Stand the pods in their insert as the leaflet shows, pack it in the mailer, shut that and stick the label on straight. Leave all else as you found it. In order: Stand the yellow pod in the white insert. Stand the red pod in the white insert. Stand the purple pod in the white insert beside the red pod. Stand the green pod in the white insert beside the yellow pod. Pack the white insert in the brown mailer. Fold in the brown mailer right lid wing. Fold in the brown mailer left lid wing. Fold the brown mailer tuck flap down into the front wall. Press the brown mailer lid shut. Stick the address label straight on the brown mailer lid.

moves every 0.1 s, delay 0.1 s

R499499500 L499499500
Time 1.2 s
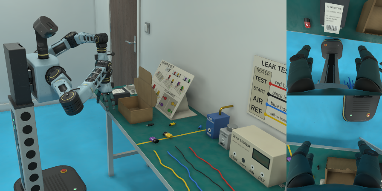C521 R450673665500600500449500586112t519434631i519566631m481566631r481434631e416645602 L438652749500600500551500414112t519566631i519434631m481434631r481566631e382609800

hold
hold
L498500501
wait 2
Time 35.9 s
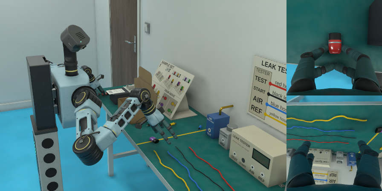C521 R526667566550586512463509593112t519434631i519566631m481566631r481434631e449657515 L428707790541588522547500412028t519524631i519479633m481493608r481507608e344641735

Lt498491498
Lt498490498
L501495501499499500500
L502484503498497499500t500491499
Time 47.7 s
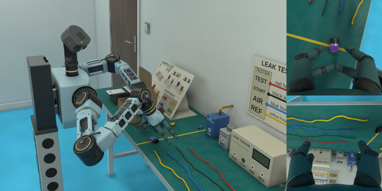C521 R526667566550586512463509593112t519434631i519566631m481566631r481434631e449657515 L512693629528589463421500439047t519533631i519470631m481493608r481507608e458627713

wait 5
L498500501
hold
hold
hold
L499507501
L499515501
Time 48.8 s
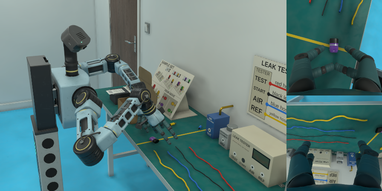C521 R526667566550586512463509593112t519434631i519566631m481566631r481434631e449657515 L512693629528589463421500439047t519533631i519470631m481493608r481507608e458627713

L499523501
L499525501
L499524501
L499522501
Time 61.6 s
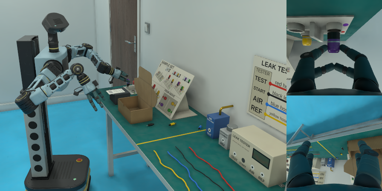C521 R443667653551586493498509600112t519434631i519566631m481566631r481434631e353657631 L476688830583545532464499593026t520520632i519477634m481493608r481507608e391645875

L499506501
L499506500
L499506500
L499499500
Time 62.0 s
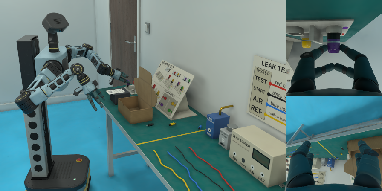C521 R443667653551586493498509600112t519434631i519566631m481566631r481434631e353657631 L476690830583545533464499593027t520520633i519477634m481493608r481507608e392646875

hold
hold
hold
hold
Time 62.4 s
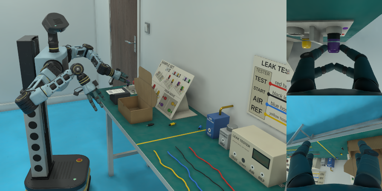C521 R443667653551586493498509600112t519434631i519566631m481566631r481434631e353657631 L476690830583545533464499593027t520520633i519477634m481493608r481507608e391646875

hold
L500497500
L499494500
L499494500
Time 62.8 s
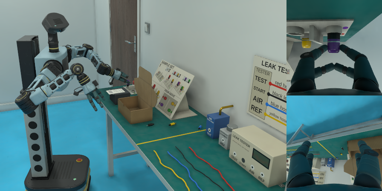C521 R443667653551586493498509600112t519434631i519566631m481566631r481434631e353657631 L476689830583545533464499593027t520520633i519477634m481493608r481507608e391646875

hold
hold
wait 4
L499500501500500501500
L500502501
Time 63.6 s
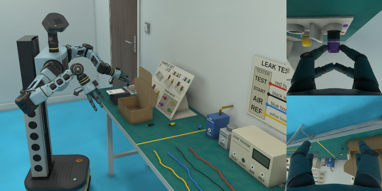C521 R443667653551586493498509600112t519434631i519566631m481566631r481434631e353657631 L476688830583545533464499593027t520520633i519477634m481493608r481507608e391645875

L500503501
L499505501
L499505501
L499506500
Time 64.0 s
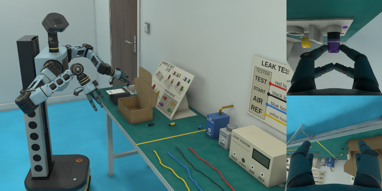C521 R443667653551586493498509600112t519434631i519566631m481566631r481434631e353657631 L476690830583546533464499593027t520520633i519477634m481493608r481507608e391646875

L499506500
L499506500
L499506500
L499506500
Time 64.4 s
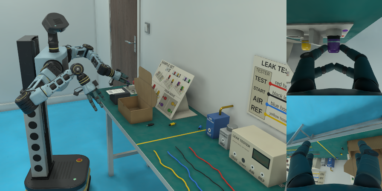C521 R443667653551586493498509600112t519434631i519566631m481566631r481434631e353657631 L476692830583546533464499593027t520520633i519477634m481493608r481507608e392647875

L499505500
hold
hold
L499499500
hold
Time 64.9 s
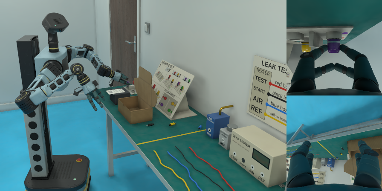C521 R443667653551586493498509600112t519434631i519566631m481566631r481434631e353657631 L476693830583546533464499593027t520520633i519477634m481493608r481507608e392647875

hold
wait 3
Lt500513500i500493500
Lt500516499i500489500
Lt500516499i500488500
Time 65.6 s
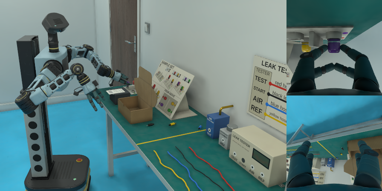C521 R443667653551586493498509600112t519434631i519566631m481566631r481434631e353657631 L476693830583546533464499593040t520529632i519473634m481493608r481507608e392647875

Lt499511498i500495499
Lt499501499i500501498
Lt499497500
Lt499495500i500502498
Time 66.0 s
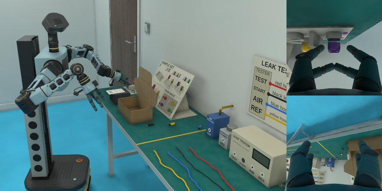C521 R443667653551586493498509600112t519434631i519566631m481566631r481434631e353657631 L476693830583546533464499593051t519536631i519469633m481493608r481507608e392647875

hold
hold
L497491498498498500500
L495481494494496500500
L498472490486489500500
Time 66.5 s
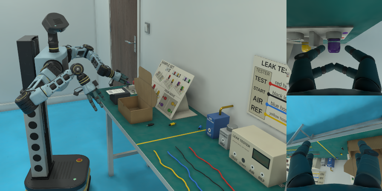C521 R443667653551586493498509600112t519434631i519566631m481566631r481434631e353657631 L475692829582546533463500593047t518533631i519470631m481493608r481507608e392646875

L504470486477483500500
L512472485471477499500
L519477485467473498500
L523483487466471497500
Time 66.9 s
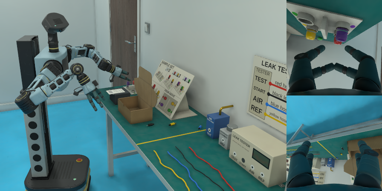C521 R443667652551586493498509600112t519434631i519566631m481566631r481434631e353657631 L477683825576555535446523581047t518533631i519470631m481493608r481507608e399645871

L525487489466470496500e529500479
L527491491467469496500
L528493492468469495500
L529495494469468494500
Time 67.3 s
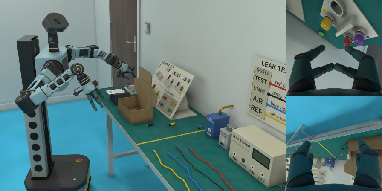C521 R443667652551586493498509600112t519434631i519566631m481566631r481434631e353657631 L486679821565567537424550542047t518533631i519470631m481493608r481507608e408646863

L529497495469468493500
L530499497470468493500
L530500499470467493500
L530502501470467493500
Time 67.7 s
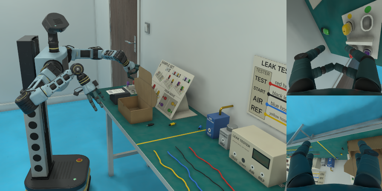C521 R443667652551586493498509600112t519434631i519566631m481566631r481434631e353657631 L496678819556576534421561492047t518533631i519470631m481493608r481507608e415649856

L530503502470467493500
L530505504470467493500
L530507506470467493500e510504483
L529509508470467493500
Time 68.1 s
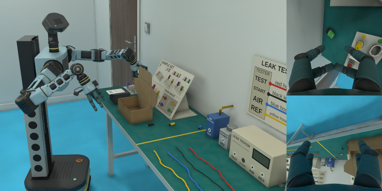C521 R443667652551586493498509600112t519434631i519566631m481566631r481434631e353657631 L506680819549583526438554442047t518533631i519470631m481493608r481507608e420651849

L528510509470468493500
L527512510470468494500
L525515511470469495500
L521518512472472496500
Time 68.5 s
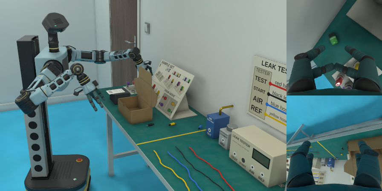C521 R443667652551586493498509600112t519434631i519566631m481566631r481434631e353657631 L516684821546588513470529409047t518533631i519470631m481493608r481507608e422652843

L517520512475477497500
L511520510482484497500
L507519508489490498500
L503514505495495498500
